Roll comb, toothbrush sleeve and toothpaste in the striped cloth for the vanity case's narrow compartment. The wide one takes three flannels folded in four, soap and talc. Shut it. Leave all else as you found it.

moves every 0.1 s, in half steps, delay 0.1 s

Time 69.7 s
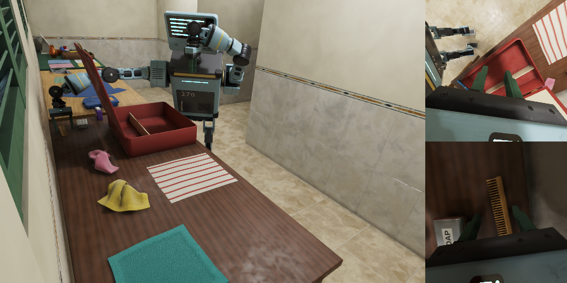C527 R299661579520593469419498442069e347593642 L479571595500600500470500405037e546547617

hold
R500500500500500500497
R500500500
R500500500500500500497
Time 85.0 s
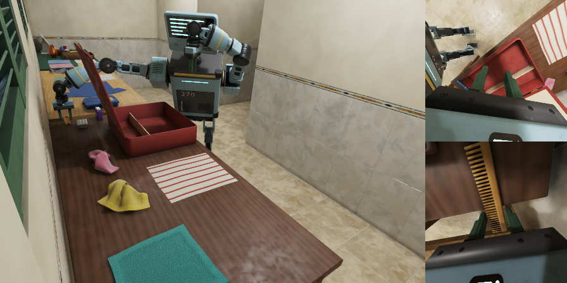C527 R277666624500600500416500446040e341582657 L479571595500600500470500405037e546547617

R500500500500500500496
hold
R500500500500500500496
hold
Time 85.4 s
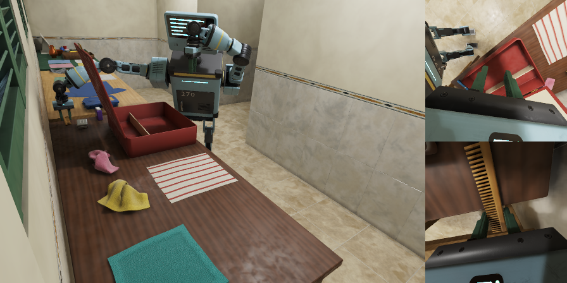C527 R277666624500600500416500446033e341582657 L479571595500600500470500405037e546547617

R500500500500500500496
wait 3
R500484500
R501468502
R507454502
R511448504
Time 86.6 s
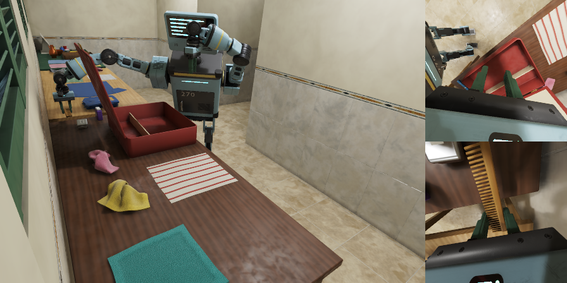C527 R281651625500600500417500445032e343568660 L479571595500600500470500405037e546547617

R525472508
R518480506502498499500
R508490504
R504496502
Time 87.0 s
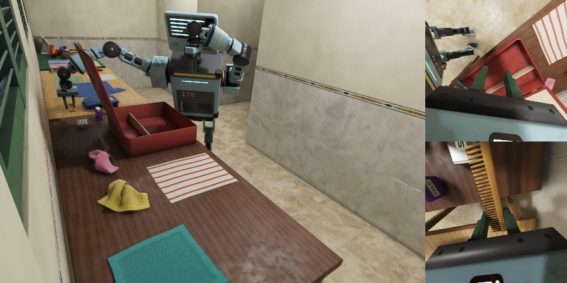C527 R286644627500600500417500444032e347559663 L479571595500600500470500405037e546547617

hold
R500500500
R502498499
R514486504
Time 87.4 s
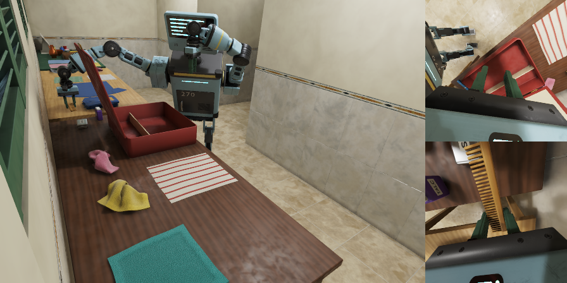C527 R287644627500600500417500444032e347558663 L479571595500600500470500405037e546547617

R532470510
R549456517500498500500
R563450521500496500500
R569454524500494500500e545432536
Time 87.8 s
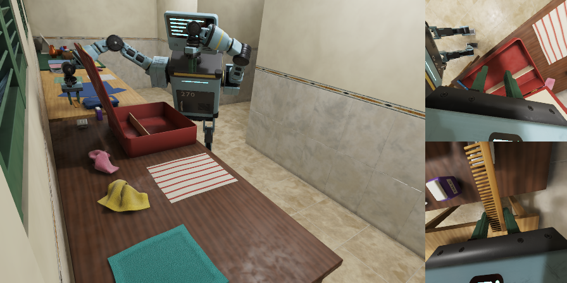C527 R295637630500600500418500443032e352549666 L479571595500600500470500405037e546547617

R571460525500494500500e535444556
R575468529500494500500e526454574
R576476531500492497500e520466582
R578480532500490497500e517476584
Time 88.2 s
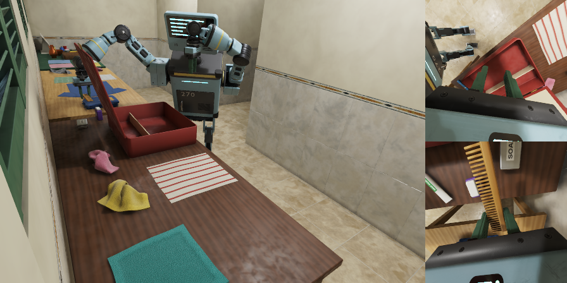C527 R311629636499600499421499439032e360536678 L479571595500600500470500405037e546548617

R580482533502488499500e515484585
R578484532500488500500e514494587
R579488531500486500500e508504586
R580488528502484499500e503514583
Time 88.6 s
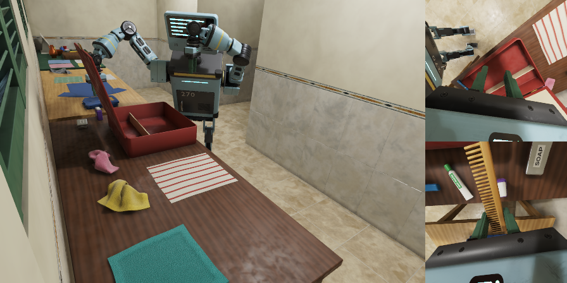C527 R328625643499600499426499433032e364532696 L479571595500600500470500405037e546548617

R581488524502482499500e496522578
R584492514502478499500e486534568
R585492503500476500500e476542553
R585494493499474498500e464552535
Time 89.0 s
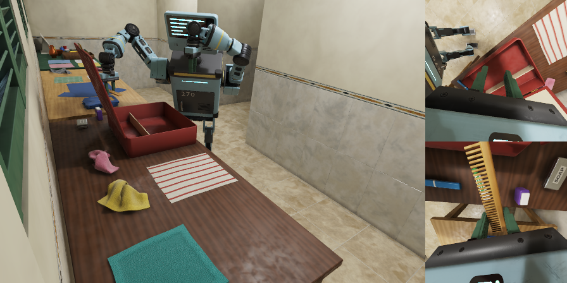C527 R347623646499600500437500422032e364537713 L479571595500600500470500405037e546547617

R584494486500474497500e451560516
R583494479502472499500e453550489
R581496473500470500500e465526466
R574498471499472498500
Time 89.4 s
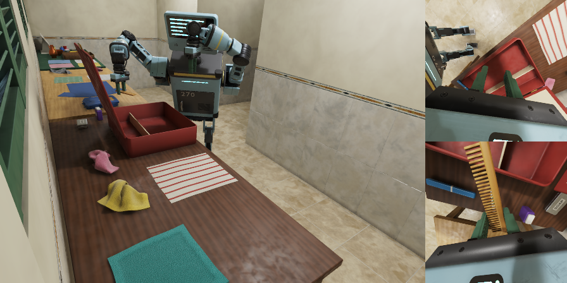C527 R365622642499600500455499411032e355548717 L479571595500600500470500405037e546548617

R567498471500476497500
R552500476500480497500
R538500480499484498500
R520500489499492498500
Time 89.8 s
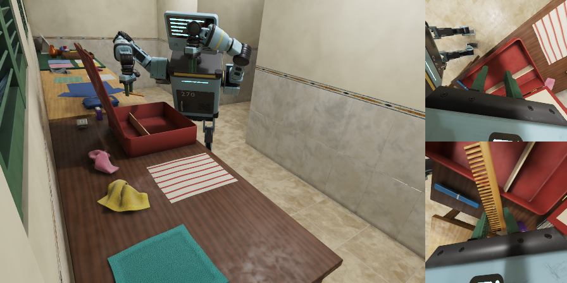C527 R378622636500600500471500404032e351549707 L479571595500600500470500405037e546547617

hold
hold
hold
hold
B500500496
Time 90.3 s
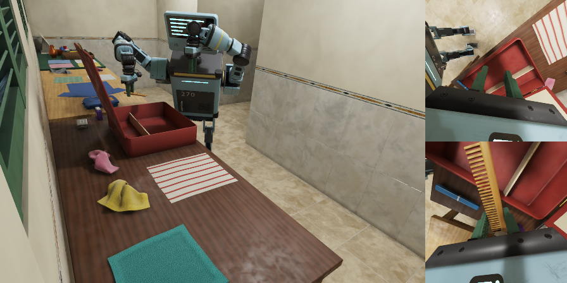C527 R379622636500600499473500404032e350549705 L479571595500600500470500405037e546547617

B500500488
B499501478
B499501469
B499501461
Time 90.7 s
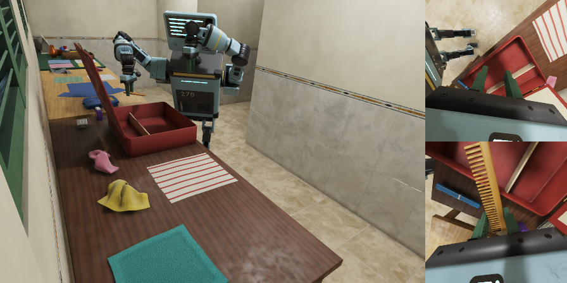C527 R377622639500600500470500405032e351549709 L475571595500600500467500406037e543547615

B498501454
B498502446
B498502440
B498502434
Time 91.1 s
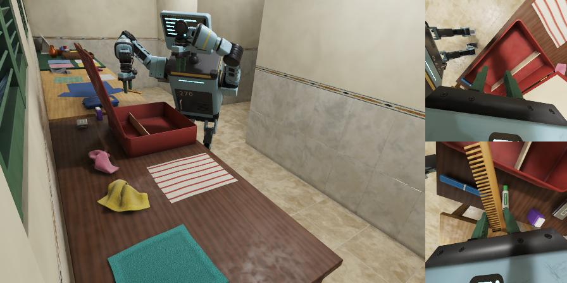C527 R370622655500600499457499410032e353549728 L461571597500600500454500411037e530547607

B498502430
B498502425
B498502421
B497502420
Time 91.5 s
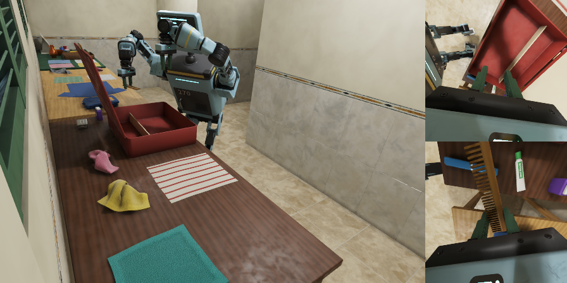C527 R363622680500600499439499421032e362549755 L439571605500600500436500423037e510547600

B497502419
B497503419
B498503419
B498502422
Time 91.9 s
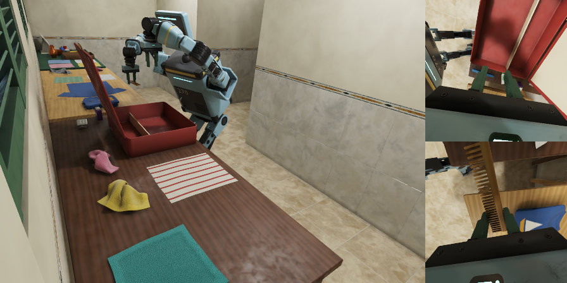C527 R361622711500600499421499438032e379549784 L417571619500600500419500441037e484547597

B498502425
B497502429
B497502432
B498502438
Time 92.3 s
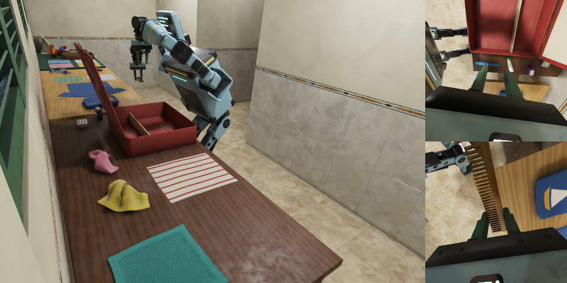C527 R367622739500600499409499458032e401549806 L400571637500600500408500461037e461547600

B499502445
B499501451
R499500498502500499500 B499501459
B499501468
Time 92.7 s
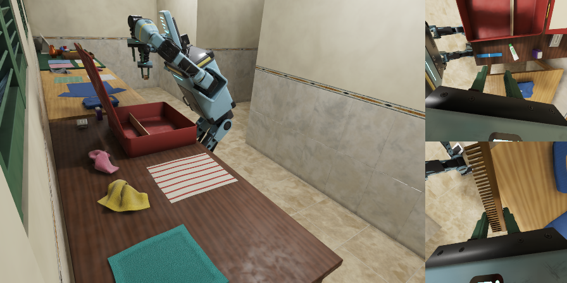C527 R375622758499600500403499474032e421549818 L391571652500600500403500478037e444547605

B499501476
B499500484
hold
hold
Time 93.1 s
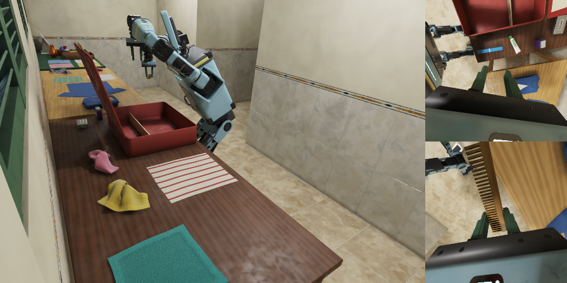C527 R380621767500600500402500482032e430549823 L387571660500600500401500485037e436547609

hold
hold
hold
hold
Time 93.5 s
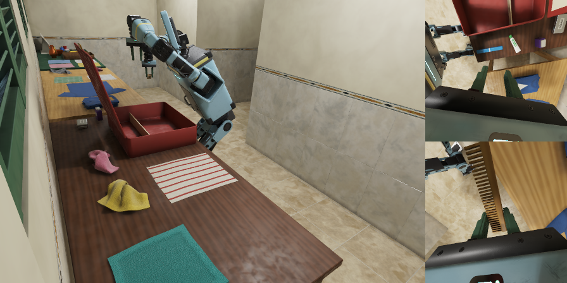C527 R380621767500600500402500482032e430549823 L387571660500600500401500485037e436547609

L500508503500492500519
L500518503500482500500
L501526504500474500500
L502532506500468500500
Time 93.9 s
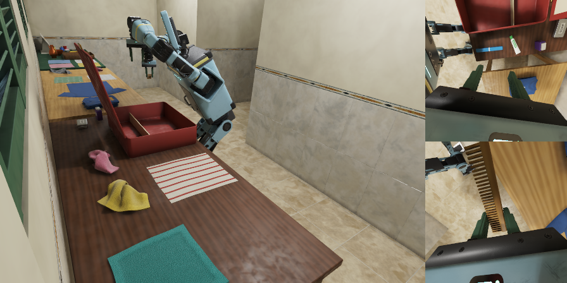C527 R380622767500600500402500482032e430549823 L387574660500600500403500477056e436548609

L502536506500464500500
L502536506500464500500
L503536507502466499500
L503538507502466499500
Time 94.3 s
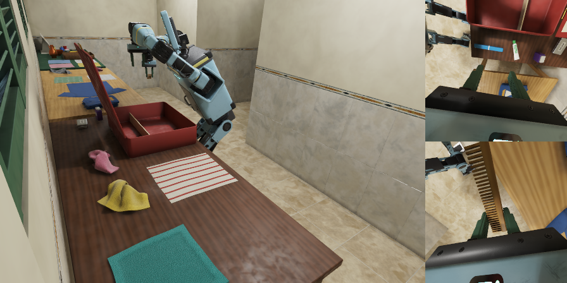C527 R380622767500600500402500482032e430549823 L388581662500600500412500452056e436549607

L502538506500466500500
L504540505500466500500
L505540506500466500500
L505540506500466500500e503498497
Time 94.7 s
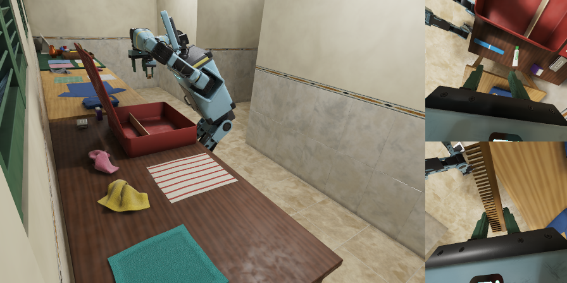C527 R380622767500600500402500482032e430549823 L388590663500600500428500431056e436551605

L503540507500466500500
L503542507500466500500
L505544506500466500500
L505542506500466500500
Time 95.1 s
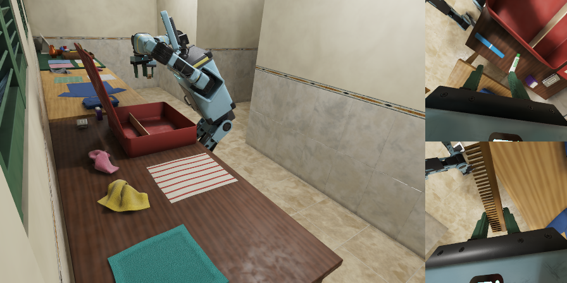C527 R380622767500600500402500482032e430549823 L389599665500600500448500415056e436551604

L505542506500466500500
L505544506500466500500
L505546506502466499500
L505546506502466499500
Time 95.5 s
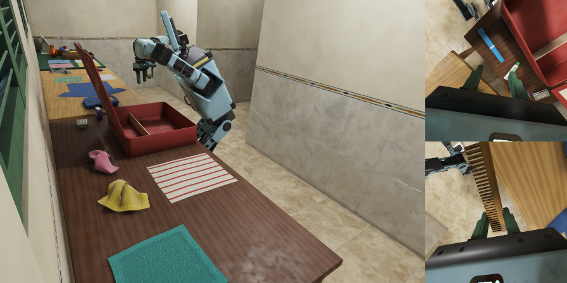C527 R380621767500600500402500482032e430549823 L390609666500600500472500404056e436552603

L508546507500466500500
L508546507500466500500
L508548507500466500500e495500507
L508550507499466498500e493500511
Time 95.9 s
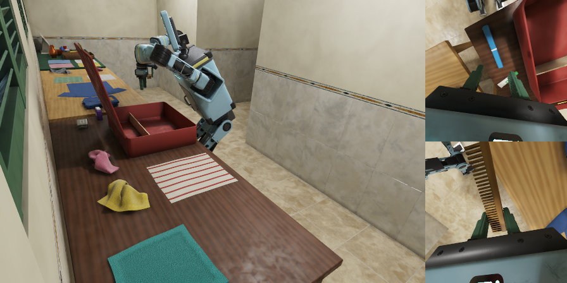C527 R380621767500600500402500482032e430549823 L392619667500600500498500400056e435554603

L508550507499466498500
L508552507500466500500
L508552507500466500500
L508552507500466500500
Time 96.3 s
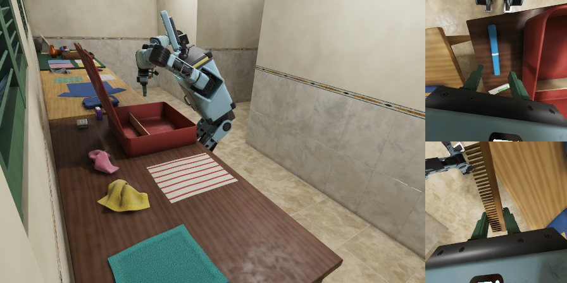C527 R380622767500600500402500482032e430549823 L393630669500600500523500403056e433554605

L508550507500468500500
L508546507500472500500
L507536505500478500500
L504528502500484500500
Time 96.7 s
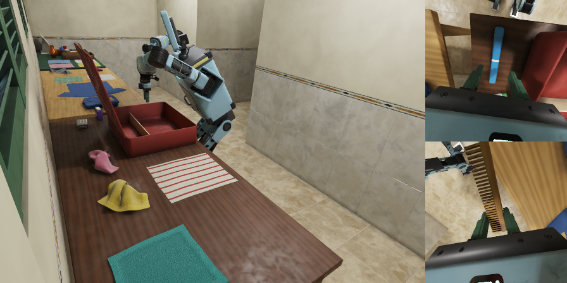C527 R380622767500600500402500482032e430549823 L395641670500600500545500411056e430557608

L501514502500492500500
L501504502
hold
hold
L500514500
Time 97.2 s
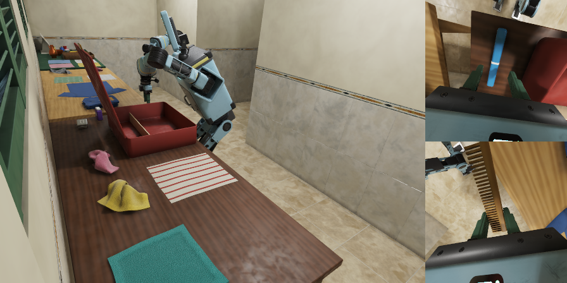C527 R380622767500600500402500482032e430549823 L395644671500600500550500413056e429557609

L500530500500498500500
L500544500
L500550500e486516509
L502556499
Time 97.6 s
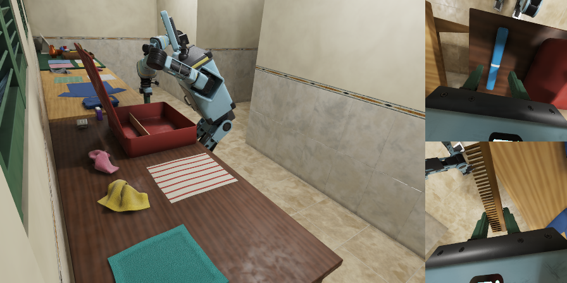C527 R380622767500600500402500482032e430549823 L395649671500600500550500414056e427560609

L500554500
L500542500
L500528500
hold
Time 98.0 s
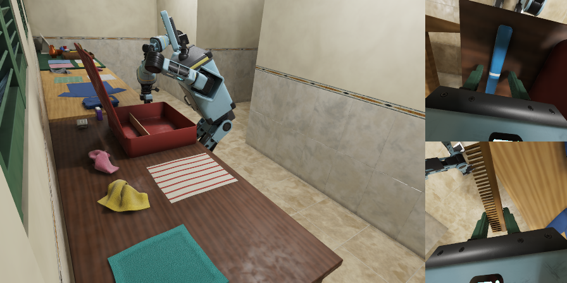C527 R380622767500600500402500482032e430549823 L395660671500600500550500414056e424565611

L500504500
hold
hold
L500500500500500500497
hold
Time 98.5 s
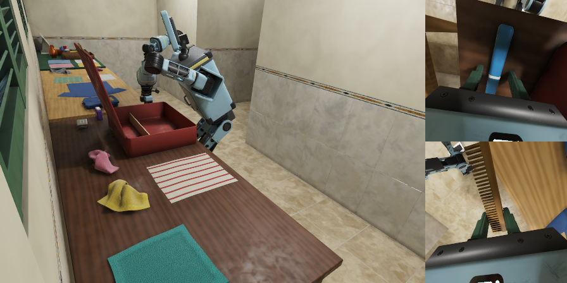C527 R380622767500600500402500482032e430549823 L395662671500600500550500414056e423566612

L500500500500500500497
hold
L500500500500500500497
hold
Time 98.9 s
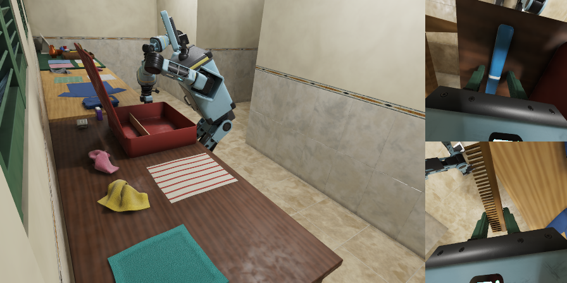C527 R380622767500600500402500482032e430549823 L395662671500600500550500414049e423566612

L500500500500500500497
hold
L500500500500500500497
hold
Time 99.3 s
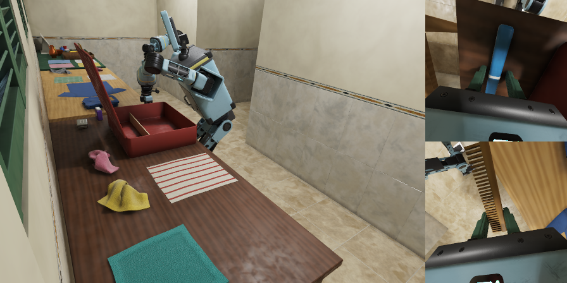C527 R380622767500600500402500482032e430549823 L395662671500600500550500414043e423566612

L500500500500500500497
hold
L500500500500500500497
hold
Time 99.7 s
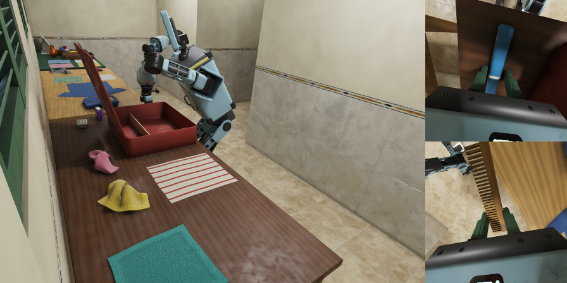C527 R380622767500600500402500482032e430549823 L395662671500600500550500414037e423566612

L500500500500500500497
hold
L500500500500500500497
hold
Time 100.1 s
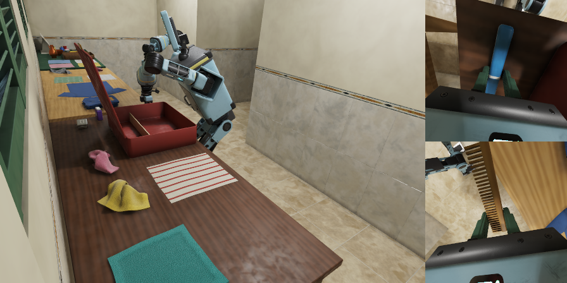C527 R380622767500600500402500482032e430549823 L395662671500600500550500414031e423566612

L500500500500500500497
hold
L500500500500500500497
hold
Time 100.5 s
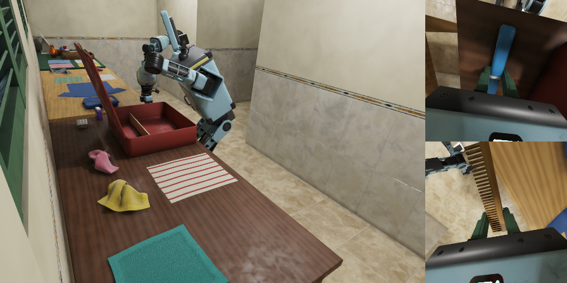C527 R380622767500600500402500482032e430549823 L395662671500600500550500414025e423566612

L500500500500500500497
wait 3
R499500496 L499476498500498500496
R497498493 L499450498
R496498485 L500430497500494500500
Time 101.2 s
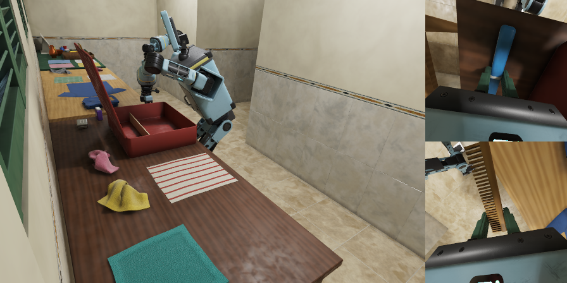C527 R380622767500600500402500482032e429548823 L395661671500600500551500414023e424565611

R494498477 L501418494500490500500
R494500467 L501412486500484500500
R493500459 L502412480502480499500e537466473
R493500454 L504418471502474499500e536484458
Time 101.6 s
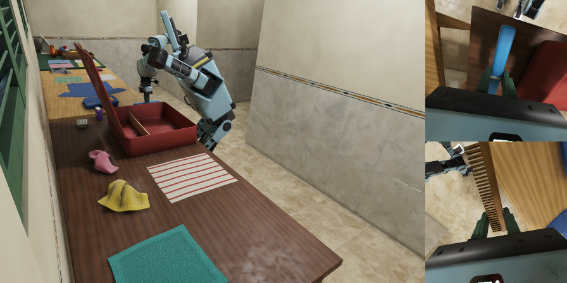C527 R379621762500600500402500482032e424547820 L396643669499600500557500418023e431556608

R494500448 L507424461500468500500e534500449
R493500444 L511436453499466498500e535504448
R495500440 L511446447499464498500e537506450
R496500438497500500500 L514462445500464500500e538508451
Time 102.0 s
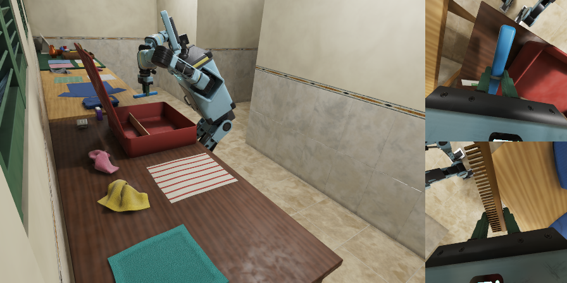C527 R377621751500600501402500482032e416541812 L397627661500600500574500433023e438555597

R497500436 L517478442500464500500e537520447
R497500433e455490451 L521488437499464498500e541518449
R497500430e443506459 L523490430499464498500e549512450
R497500430500498500500e445506454 L528492426500464500500e556524445
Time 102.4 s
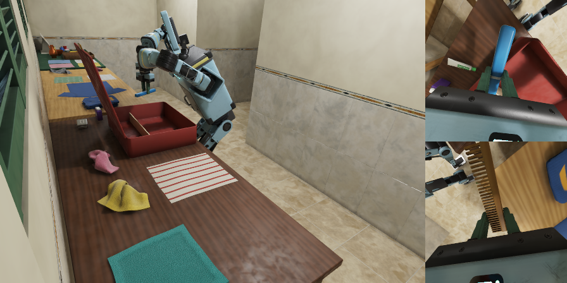C527 R376621737500600500402500482032e407537801 L401620648500600500590501456023e447558586

R499500429e453504448 L529494422500466500500e560528444
R500500428499498498500e453508448 L533496417499466498500e566520451
R501498432497498500500e452514454 L535496420499468498500e567528456
R502500439498498501500e458516457 L532498428500472500500e561536458
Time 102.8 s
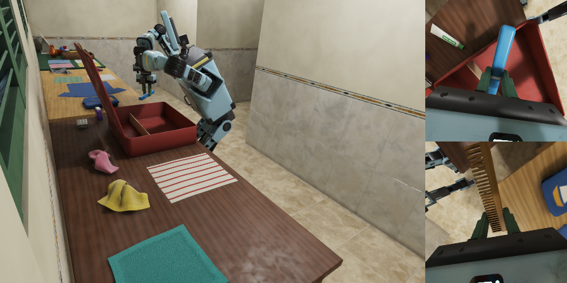C527 R375621721500600500402500481032e395538789 L407619630500600500598500482023e460562574

R502500445500498500500e465514456 L528500433500474500500
R500500456e477506465 L523500446499480498500
R500500469499498498500e483508475 L517500461499486498500
R500500484e490506490 L509500480500492500500
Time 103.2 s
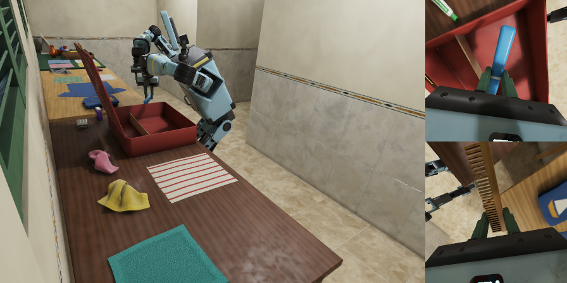C527 R375621709500600501402500480032e388540780 L413619615500600500600500501023e473568566

Re496504498
hold
hold
hold
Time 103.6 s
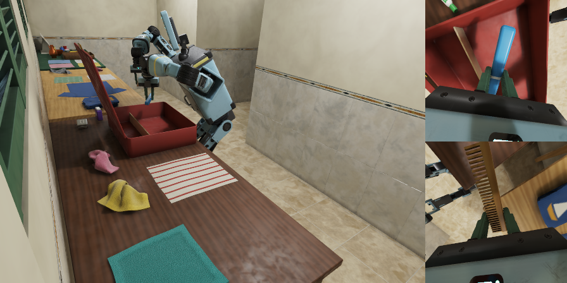C527 R375621707500600500402500479032e386541779 L414619613500600500600500505023e475569565

B500502501
B501504503
B501507505
B501510506
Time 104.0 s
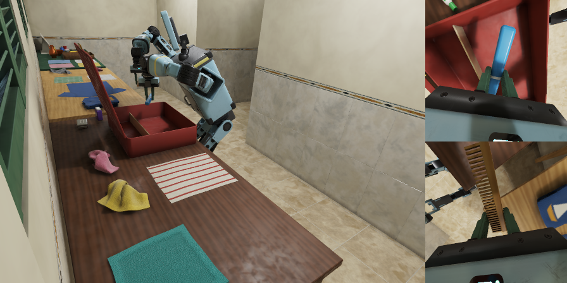C527 R376621705500600500402500478032e386541778 L415619612500600500600500505023e476569564

B501513508
B502516510
B502519512
B502521513
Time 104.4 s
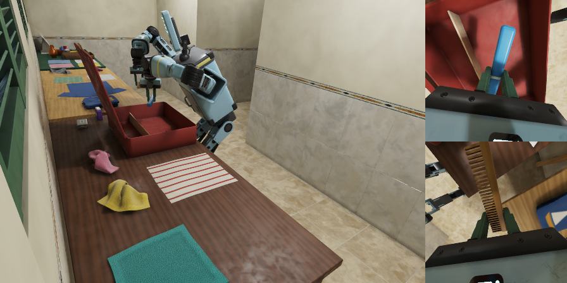C527 R378621697500600500403500476032e386541770 L419619604500600500600500508023e481569559

L502500499 B502523515
B503526516
B503528517
B503530519
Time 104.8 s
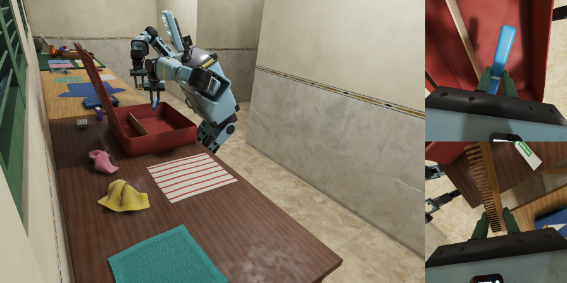C527 R382621681500600500404500471032e387541756 L428619591499600500599500512023e491569549

B503532520
B503534521
B504535522
B504536523
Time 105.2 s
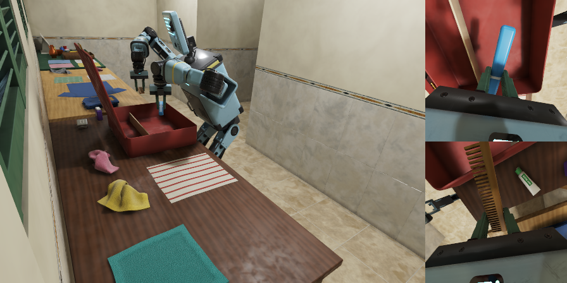C527 R388621661500600500406500465032e388541737 L440619574499600500598500518023e505569537

B504537524
B503538524
B503539525
B504539525
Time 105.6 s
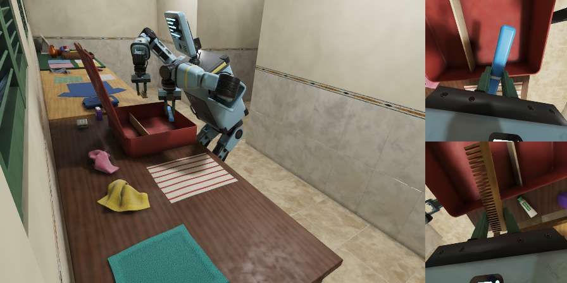C527 R397621639501600500409501458032e392541714 L455619555500600500597500526023e522569523

B504539524
B504540524
B504540525
B504539525
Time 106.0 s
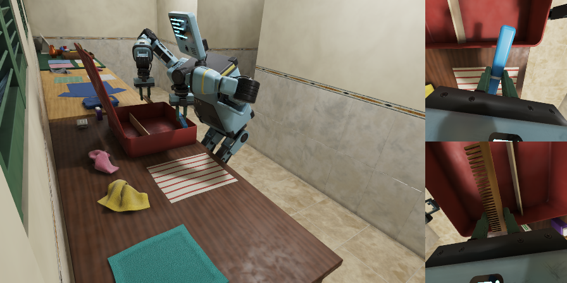C527 R408621616501600500412500452032e397541691 L472619537500600500594500533023e541569510

B503538524
B503537523
B504536523
B504534522
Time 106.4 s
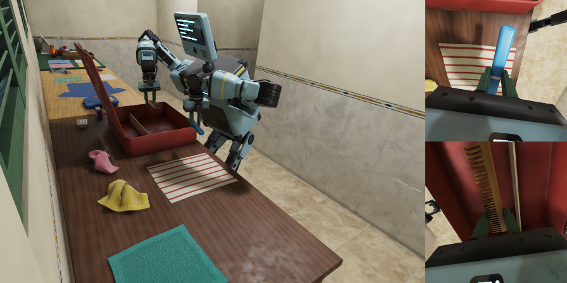C527 R420621594500600500416500445032e404541668 L490619520499600500592501540023e562569498

B503533521
B503531519
B503529518
B503528517
